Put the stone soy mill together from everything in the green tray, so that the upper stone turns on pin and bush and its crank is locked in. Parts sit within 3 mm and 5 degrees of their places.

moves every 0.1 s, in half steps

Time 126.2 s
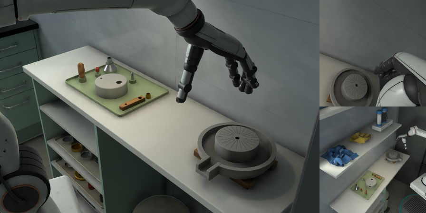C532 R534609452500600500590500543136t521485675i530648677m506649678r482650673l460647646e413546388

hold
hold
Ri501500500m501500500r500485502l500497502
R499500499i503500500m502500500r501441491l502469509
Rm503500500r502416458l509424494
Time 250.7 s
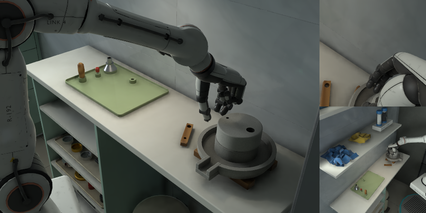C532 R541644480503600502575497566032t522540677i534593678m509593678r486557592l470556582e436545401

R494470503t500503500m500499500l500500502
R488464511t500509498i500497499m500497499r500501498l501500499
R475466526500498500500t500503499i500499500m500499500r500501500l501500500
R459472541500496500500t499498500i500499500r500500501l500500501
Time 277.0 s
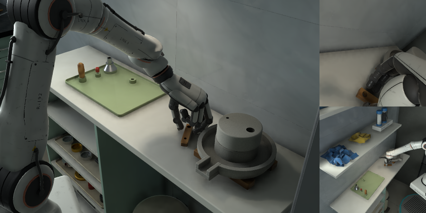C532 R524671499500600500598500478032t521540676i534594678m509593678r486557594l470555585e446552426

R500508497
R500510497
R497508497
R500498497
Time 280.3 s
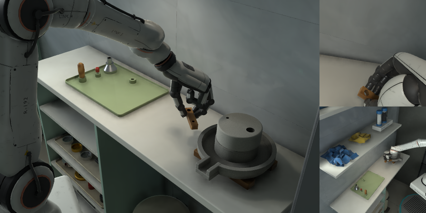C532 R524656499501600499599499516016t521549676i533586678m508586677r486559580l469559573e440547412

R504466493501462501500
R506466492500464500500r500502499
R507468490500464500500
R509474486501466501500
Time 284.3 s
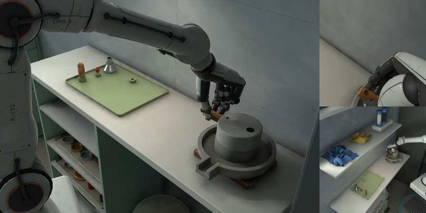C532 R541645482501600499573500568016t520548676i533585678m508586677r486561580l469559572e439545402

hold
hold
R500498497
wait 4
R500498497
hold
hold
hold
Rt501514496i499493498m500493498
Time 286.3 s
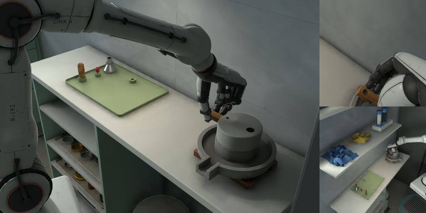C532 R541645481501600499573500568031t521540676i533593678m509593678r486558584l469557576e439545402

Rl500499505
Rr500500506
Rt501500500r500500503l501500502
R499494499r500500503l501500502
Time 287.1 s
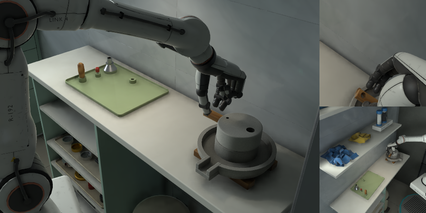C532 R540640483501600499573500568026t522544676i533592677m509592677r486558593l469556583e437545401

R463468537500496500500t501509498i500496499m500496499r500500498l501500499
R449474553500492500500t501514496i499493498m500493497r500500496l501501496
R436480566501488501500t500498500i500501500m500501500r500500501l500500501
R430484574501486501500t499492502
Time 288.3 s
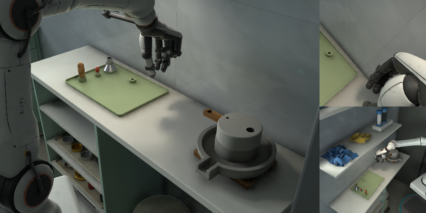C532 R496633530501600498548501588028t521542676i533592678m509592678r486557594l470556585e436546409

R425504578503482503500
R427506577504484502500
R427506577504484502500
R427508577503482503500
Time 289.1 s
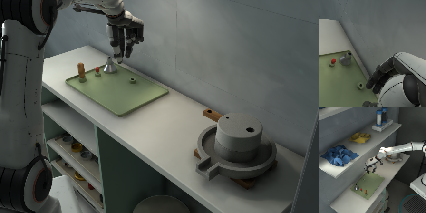C532 R463638565501600498524501597028t521542676i533592678m509592678r486557594l470556585e437553432

R427520577503484503500
R428522575504482502500
R430526574504482502500
R431530573504484502500
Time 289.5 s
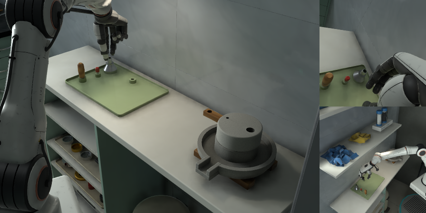C532 R447643582501600499511501599028t521542676i533592678m509592678r486557594l470556585e436560446

R433540571504486502500
R443546562504488502500
R460552545
R476556528504498502500
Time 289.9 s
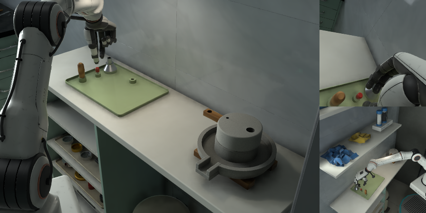C532 R436654594501600499504501600028t521542676i533592678m509592678r486557594l470556585e433571459

R491558511
R500552500
R503540497501500501500
R503524497
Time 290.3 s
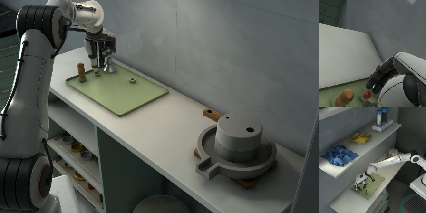C532 R435664595500600499503501600028t521542676i533592678m509592678r486557594l470556585e433574462

hold
hold
hold
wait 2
R497500500
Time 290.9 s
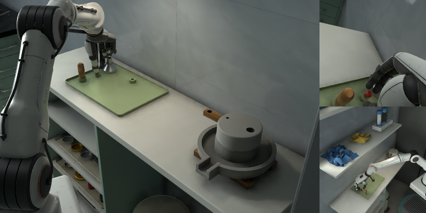C532 R435665595500600500503500600028t521542676i533592678m509592678r486557594l470556585e433574462

R493502501t500502500i500496499m500498500
Rt500504500i500494499m500495500
Ri500494500
Rt500503500m500495500
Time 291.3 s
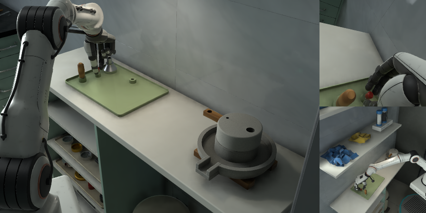C532 R435666595500600500504500600020t522545676i533586678m509587678r486557594l470556585e433575462

Rt500503500i500496500m500495500
Rt500503500i500495500m500495500
Rt500503500i500495500m500495500
Rt500503500i500495500m500495500
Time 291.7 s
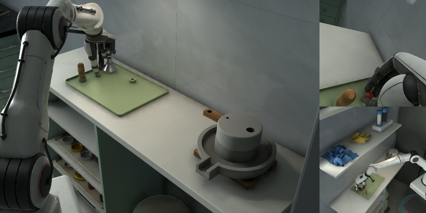C532 R435666595500600500503500600011t522548676i534581678m509581678r486557594l470556585e433575462

Rt500504500i500494500m500495500
Rt499500500i500499500m500499500
Rt500505499i499498499m500498499r500500499l500500499
Rt501510497i499497498m500497497r500500496l500500496
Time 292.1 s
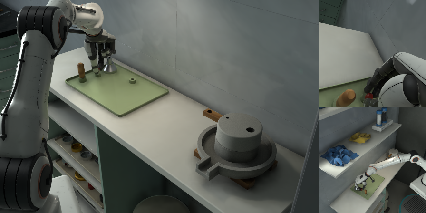C532 R435666595500600500503500600009t522548677i533579678m509579678r486557593l470556584e433575462

R500496497t501513496i499495498m500495497l501500496
R500488497r500500496l501501496
R500474497t501512497i499494498m500493498r500500496l501501496
R502456496r500500496
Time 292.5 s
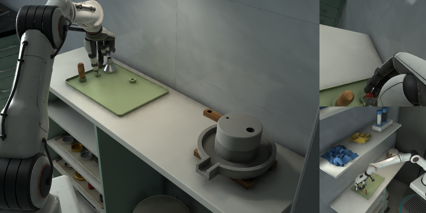C532 R435662595500600500503500600007t522550676i534578678m509579678r486557588l470557579e433574462

R506444492r499501496l500501497
R521438475500502500500r499501496l500501497
R538440456500504500500
R557440438500508500500t500512496r500501496l500501497
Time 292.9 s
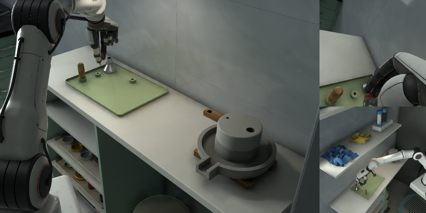C532 R441650589500600501506499600007t522550677i534578678m509579678r486557583l470558575e434568455

R565448429500510500500
R568456423497512500500l500501497
R571462420497512500500r500502498
R572466419497512500500
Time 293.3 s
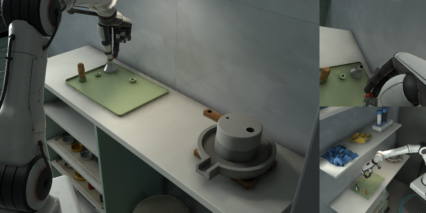C532 R456641573500600501515499599007t522550676i534578678m509579678r486559580l469559572e437557440

R573468418497512500500
R573470418497514500500r499502499
R573472418496514498500
R575474416496512498500
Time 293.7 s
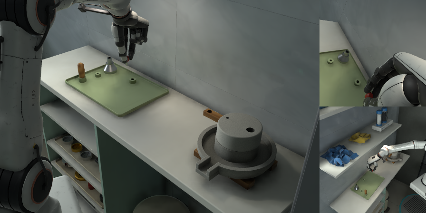C532 R470635557500600501523499597007t522550676i534578678m509579678r486561579l469559572e438550426

R575478419497512500500
R576480418499514499500
R575480416499514499500
R576480415496512498500
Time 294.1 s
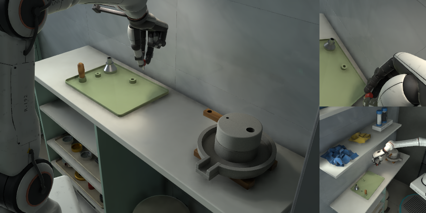C532 R488630538500600502534499594007t522550676i534578678m509579678r486561579l469559572e437547414

R576482415496512498500
R576484418497514500500
R575484416497514500500
R576486415497512500500
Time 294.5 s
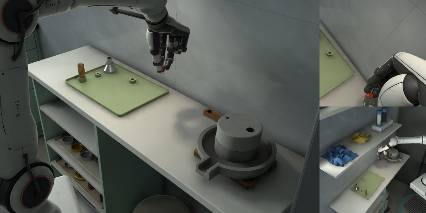C532 R503627522500600501542499591007t522550676i534578678m509579678r486561579l469559572e435545406

R576488415499512499500
R578488416499514499500
R575490416496514498500
R575492416496514498500
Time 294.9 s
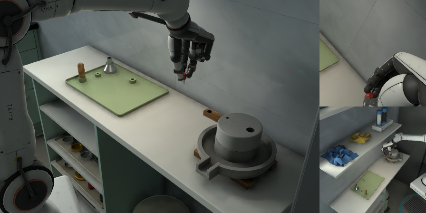C532 R521625502500600501552499586007t522550676i534578678m509579678r486561579l469559572e434545401

R576494415497512500500
R578496416499512499500
R576500418499514499500
R571504420499512499500
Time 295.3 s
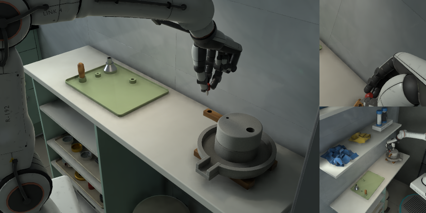C532 R537624485500600501560499580007t522550676i534578678m509579678r486561579l469559572e435545400

R569510424497508500500
R557516438497506500500
R541522453
R522522474
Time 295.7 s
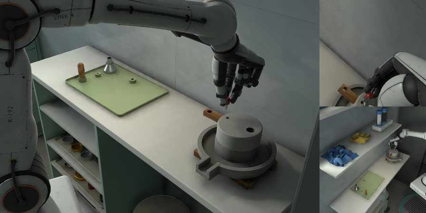C532 R549628472500600500562500578007t522550676i534578678m509579678r486561579l469559572e440545401

R507520488
R500512497
hold
R499500499500502497500
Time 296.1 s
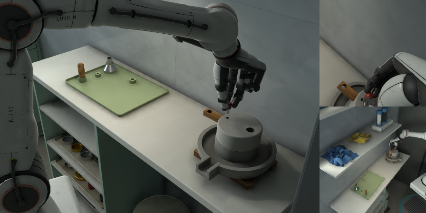C532 R549630472500600500562500578007t522550676i534578678m509579678r486561579l469559572e441546401

hold
hold
hold
R499500499
R499504499m499493496
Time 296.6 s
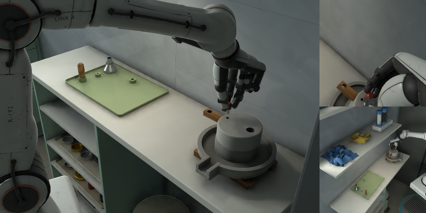C532 R549631472501600500563500578007t522550676i534578678m509579678r486561579l469559572e440545401

R499506499
R500506497
R500506497
R499508499
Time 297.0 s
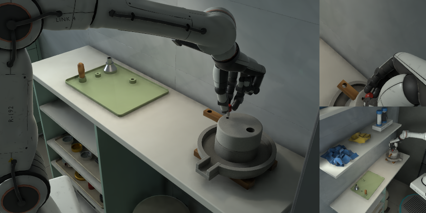C532 R549632472501600500563500578007t522550676i534578678m509579677r486561579l469559572e440546401

R499510499
R499510499
R499510499
R499508499
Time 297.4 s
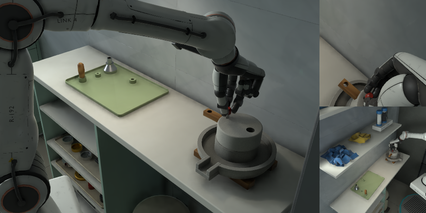C532 R549635472501600500563500578007t522550676i534578678m509579677r486561579l469559572e441546401

R499510499
R499510499
R499510499
R499508499
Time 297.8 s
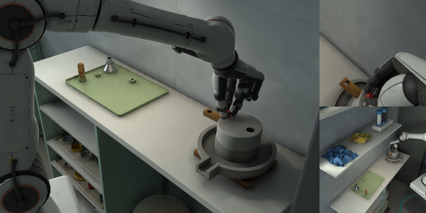C532 R549638472501600500563500578007t522550676i534578678m509579677r486561579l469559572e441546402

R500508497
R500508497
R499510499
R499510499
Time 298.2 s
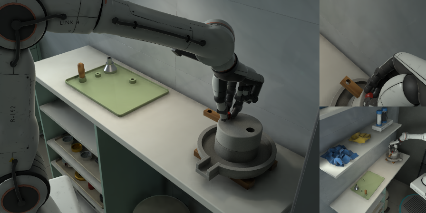C532 R549639472501600500563499578007t522550676i534578678m509579677r486561579l469559572e442546402

hold
R499498499
hold
R499500499
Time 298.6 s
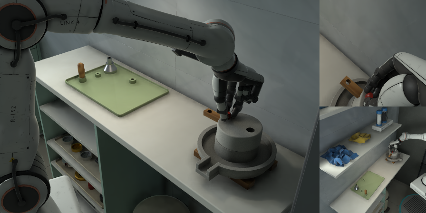C532 R549639472501600500563500578007t522550676i534578678m509579677r486561579l469559572e442546402

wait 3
Rt500511497m500494498
Rt500505499i499498499m500497499
Rt500499500i500501500m500500499
Rm500501500
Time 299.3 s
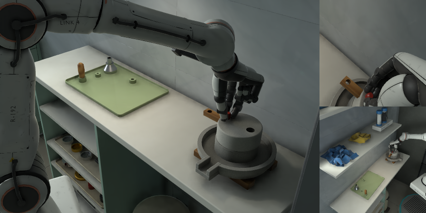C532 R549639472501600500563499578008t522550676i534579678m509579678r486561579l469559572e442546402

Rt500499500i500502500m500502500
Rt500498500i500502500m500502500
Rt500496500i500503500m500503500
Rt500493500i500509500m500507500r500499502l500499502
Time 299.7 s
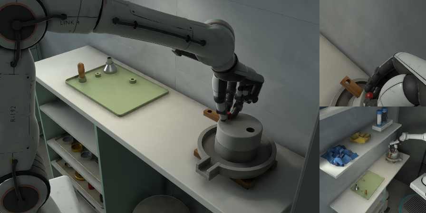C532 R549639472501600500563500578012t522548676i534581678m509582678r486561579l469559572e442546402

Rt499493500i500510500r500497509l501497508
Rt499494500r500498506l501498506
Ri500501500r500499504l501498508
Rt500501500i500498500r500499508l501499507
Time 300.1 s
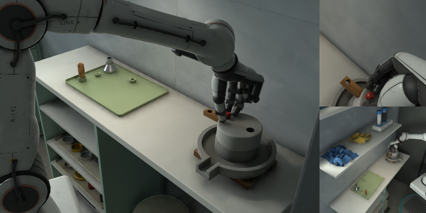C532 R549639472501600500563500578027t521541676i534590678m509588678r486559586l469557579e442546402

Rt501510499i499496499m500496499r500499506l501499504
R499492499t502522494i498491497m499491496r500500501l501501498
R499480499t503530490i498488495m499487494r500500497l501500497
R494470503t501518493i499493497m499493496r500500497l501500498
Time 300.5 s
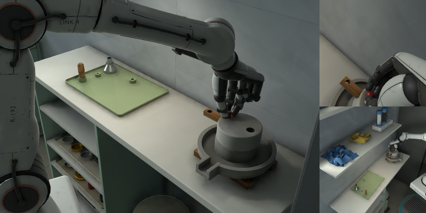C532 R549638472501600500563500578007t523555673i533585676m508582675r486558590l470556581e441546402

R487464509t500499500i500502500m500503500r500500501l500499501
R471466522t499484503i500510502m501512503r500500503l500500503
R452472539t498476505i501514503m501516504
R436478554r500500503l500500502
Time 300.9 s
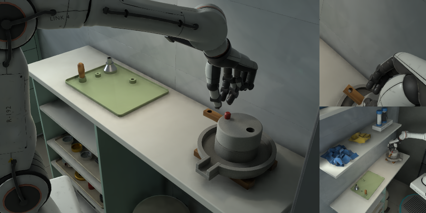C532 R543631477501600500563499578027t522544675i533593678m509592677r486557592l470556583e437545400

R423482564
R417486569
R416490571
R416492571
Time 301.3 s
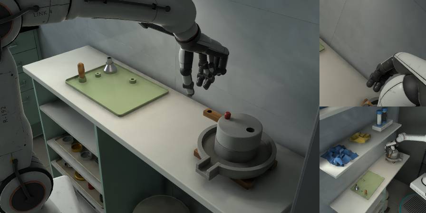C532 R528628490502600499563499578040t521536676i534597678m509597678r486557593l469556584e431545398

R416496571500500503500
R416498571500502503500
R417500569
R416500571
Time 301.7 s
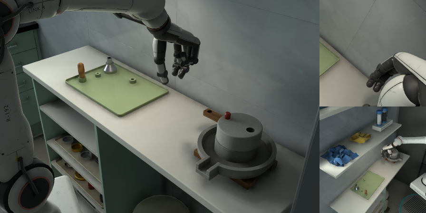C532 R508628508501600499564500577040t521535676i534597678m509597678r486557593l469556584e430545398

R414502572
R414504572
R417504569
R416506571501502501500
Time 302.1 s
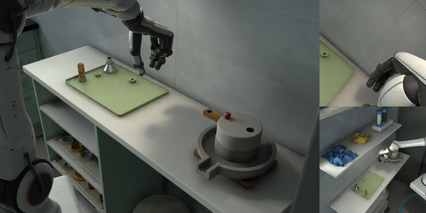C532 R489629524501600499564501577040t521535676i534597678m509597678r486557593l469556584e431545403

R418506571
R417508569
R417510569
R417510569
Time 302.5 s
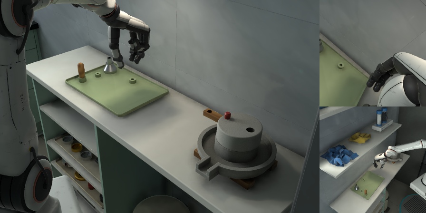C532 R473630538501600498565501576040t521535676i534597678m509597678r486557593l469556584e432546413

R417512569
R417514569504500502500
R417516569503502500500
R419516568
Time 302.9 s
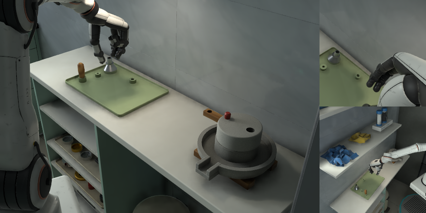C532 R453634556501600499566500575040t521535676i534597678m509597678r486557593l469556584e430550427

R419520568501500501500
R419524568
R421528568
R423532567
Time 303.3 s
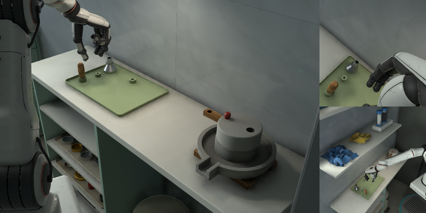C532 R435639572501600499566501575040t521535676i534597678m509597678r486557593l469556584e424558442

R426540561
R436546552
R455552537
R477556522504502502500
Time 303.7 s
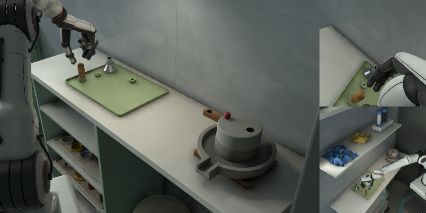C532 R421650583501600498566501575040t521535676i534597678m509597678r486557593l469556584e419568455

R493558507
R500550497501500501500
R503534497
R501518499
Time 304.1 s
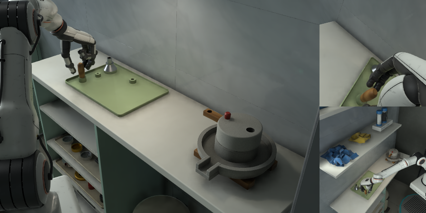C532 R420660585500600499566501575040t521535676i534597678m509597678r486557593l469556584e418571458

hold
hold
hold
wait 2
R503498497
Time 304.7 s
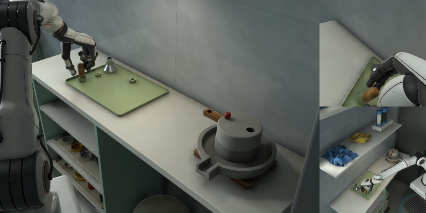C532 R420662585500600499566500575040t521535676i534597678m509597678r486557593l469556584e418571458

hold
hold
hold
R501498501
R503498503t500503500i500497500m500497500
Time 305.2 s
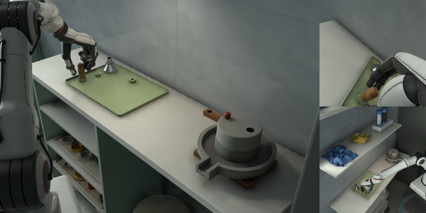C532 R420661585500600499566500575040t521535676i534597678m509597678r486557593l469556584e418571458

Rt500505500i500494500m500495500
Rm500495500
Rt500504500i500494500m500495500
Rt500504500i500494500m500495500
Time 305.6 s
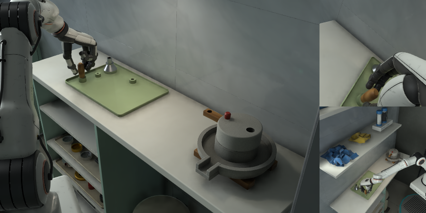C532 R420662585500600499566500575030t521540676i534591678m509592678r486557593l469556584e418571458

Ri500494500m500495500
Rt500504500i500494500m500495500
Rt500504500i500494500m500495500
Rt500499500i500499500m500495500
